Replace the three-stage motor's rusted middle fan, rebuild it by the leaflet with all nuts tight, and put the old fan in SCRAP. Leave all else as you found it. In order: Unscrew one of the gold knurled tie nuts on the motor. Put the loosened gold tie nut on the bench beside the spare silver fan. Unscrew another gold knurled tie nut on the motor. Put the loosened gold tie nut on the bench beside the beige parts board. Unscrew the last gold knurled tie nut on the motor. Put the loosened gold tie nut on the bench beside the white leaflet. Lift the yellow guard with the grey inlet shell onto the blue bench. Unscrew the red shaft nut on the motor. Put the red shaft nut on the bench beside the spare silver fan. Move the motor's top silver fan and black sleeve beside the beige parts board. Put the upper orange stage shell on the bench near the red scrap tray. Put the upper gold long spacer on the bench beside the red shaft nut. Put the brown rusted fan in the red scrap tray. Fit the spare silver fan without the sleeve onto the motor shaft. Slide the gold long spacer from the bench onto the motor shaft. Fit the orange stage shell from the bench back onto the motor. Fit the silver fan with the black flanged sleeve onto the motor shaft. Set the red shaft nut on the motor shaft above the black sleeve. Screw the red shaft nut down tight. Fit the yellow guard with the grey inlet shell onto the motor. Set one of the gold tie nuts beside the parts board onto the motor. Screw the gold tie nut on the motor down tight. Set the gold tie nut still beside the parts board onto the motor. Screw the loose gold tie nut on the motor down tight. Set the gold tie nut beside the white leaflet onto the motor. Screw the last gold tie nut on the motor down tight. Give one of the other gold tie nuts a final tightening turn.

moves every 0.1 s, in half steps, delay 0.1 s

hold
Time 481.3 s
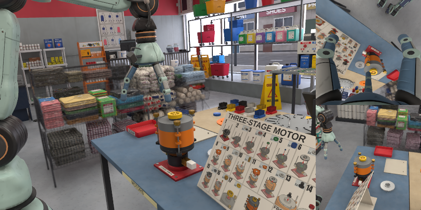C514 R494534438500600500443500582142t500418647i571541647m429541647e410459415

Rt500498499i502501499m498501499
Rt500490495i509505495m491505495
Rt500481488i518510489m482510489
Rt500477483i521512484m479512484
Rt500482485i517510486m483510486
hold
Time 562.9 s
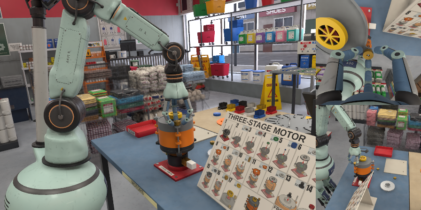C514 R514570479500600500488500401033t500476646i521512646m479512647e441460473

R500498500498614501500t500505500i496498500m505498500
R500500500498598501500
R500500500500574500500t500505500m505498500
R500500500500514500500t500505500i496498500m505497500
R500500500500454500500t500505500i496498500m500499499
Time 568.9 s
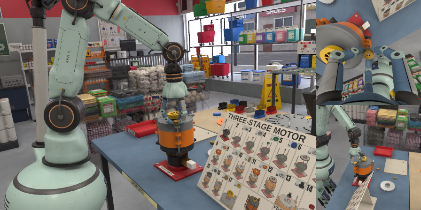C514 R514570479500600500438500422031t500476646i520512646m480512647e441460473

R500500500500512500500t500505500i496497500m505497499
R500500500500454500500t500505500i496497500m501499499
R500500500500414500500t500501500i500499500m502499499
R500500500500390500500t500506497i493495496m510495495
R500500500500382500500t500512493i486491491m518490490
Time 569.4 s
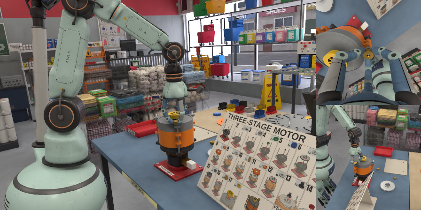C514 R514570479500600500452500412023t500481647i516510647m483510647e441460473

R500500500500384500500t500516492i480488488m523488487
R500498500502382499500
R500498500503380500500m521489488
R500498500500382500500
R500498500500380500500
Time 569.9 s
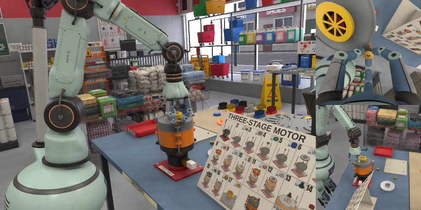C514 R514570479500600500547500412019t500482646i515509646m485509646e441460473

R500498500500382500500
R500498500500382500500
R500498500500380500500
R500498500500382500500
R500498500500382500500
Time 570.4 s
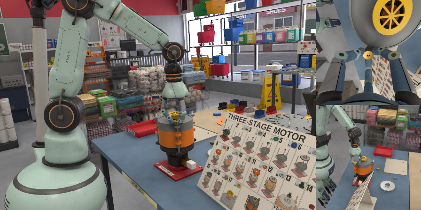C514 R514570479500600500600500505019t500482646i515509646m485509646e441460473

R500498500500382500500
R502498499500384500500
R502498499500382500500
R500498500500382500500
R500498500500382500500
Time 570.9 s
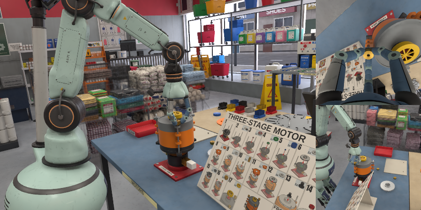C514 R514570479500600500540500592019t500482646i516509646m485509646e441460473

R500498500500382500500
R500498500500380500500
R500498500500380500500
R500498500500386500500t500512495i485492492m515491492
R500498500500402500500t500504499i495497498m505497498
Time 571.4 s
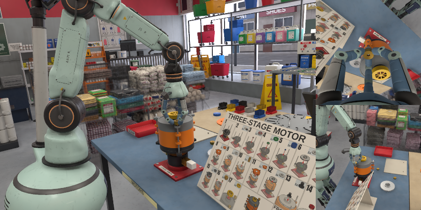C514 R514570479500600500427500568019t500482646i516509646m485509646e441460473

R500498500500428500500t500499500i501500500m499500500
R500500500500486500500t500497500i503501500m498502500
R500500500500546500500t500495499i504502499m497502499
R500500500500588500500
R500500500500610500500t500498500i502502500m497501500
